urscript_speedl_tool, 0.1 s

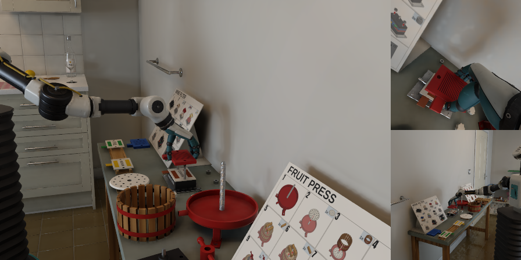R -47 483 1343, 1 100 0, 94 0 34, 75, tips 14 4 125, 21 95 127, 4 94 125, -12 94 122, -28 93 108. Base. Camera 596, 0 27 96, 100 -1 0

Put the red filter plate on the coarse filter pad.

speedl(in_tool([0.009, -0.002, 0.058, 0.00, 0.00, 0.00]), a=5)
rq_move(95)
set_thumb([0.017, 0.001, 0.009])
set_index([0.000, 0.000, 0.000])
set_middle([0.000, 0.000, 0.000])
set_ring([0.000, 0.000, 0.000])
set_little([0.000, 0.000, 0.000])
set_base([0.000, 0.000, 0.00])
